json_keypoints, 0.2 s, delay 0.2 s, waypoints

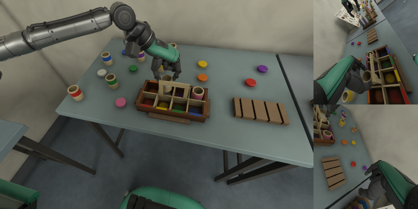R 518 -319 189, 9 -14 -99, 82 58 -1, 28, tips 15 17 124, 15 76 126, 7 44 74, -10 40 66, -21 39 60. L 501 88 95, 0 1 -100, -34 94 1, 20, tips 15 -23 125, 15 -72 125, 6 -44 63, -10 -42 56, -22 -41 51. Base. Camera 158 20 430, 56 18 -81, 24 -97 -5
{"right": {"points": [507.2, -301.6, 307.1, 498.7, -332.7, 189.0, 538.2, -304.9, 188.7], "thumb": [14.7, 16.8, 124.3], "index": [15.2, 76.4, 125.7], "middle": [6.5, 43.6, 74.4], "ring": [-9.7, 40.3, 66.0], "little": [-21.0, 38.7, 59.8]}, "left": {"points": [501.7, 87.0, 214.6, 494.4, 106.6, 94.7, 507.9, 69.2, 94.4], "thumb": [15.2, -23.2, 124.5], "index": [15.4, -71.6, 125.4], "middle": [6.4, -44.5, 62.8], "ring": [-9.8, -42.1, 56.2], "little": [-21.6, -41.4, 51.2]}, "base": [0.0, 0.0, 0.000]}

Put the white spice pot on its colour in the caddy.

{"right": {"points": [507.3, -301.2, 306.9, 498.5, -332.5, 188.9, 538.6, -304.3, 188.6], "thumb": [13.9, 17.1, 124.3], "middle": [6.5, 43.7, 73.7], "ring": [-9.7, 40.5, 65.4], "little": [-20.8, 38.6, 59.9]}, "left": {"points": [502.5, 86.8, 194.9, 498.4, 98.5, 74.9, 506.9, 75.0, 75.0], "thumb": [16.1, -37.8, 121.5], "index": [17.4, -57.2, 122.3], "middle": [6.4, -44.5, 62.7], "ring": [-9.9, -42.3, 56.0], "little": [-20.6, -39.8, 52.8]}, "base": [0.2, 0.3, 0.000]}
